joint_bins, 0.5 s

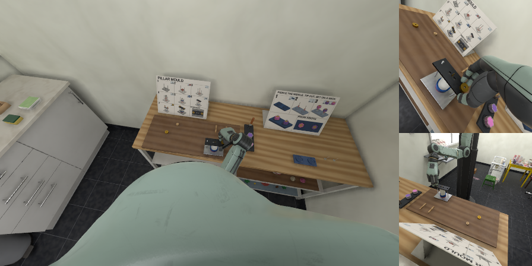R joints 43 3 102 26 -78 -45, 494 -246 147, 1 0 -100, 100 4 1, 33, tips 19 30 148, 30 82 150, 8 82 150, -13 48 79. Torso joints 834. Camera 97 -13 979, 51 -10 -86, -19 -98 0

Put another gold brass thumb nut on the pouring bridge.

137 150 101 158 89 53 75 128 128 128 128 128 128 128 128 128 128 128 128 128
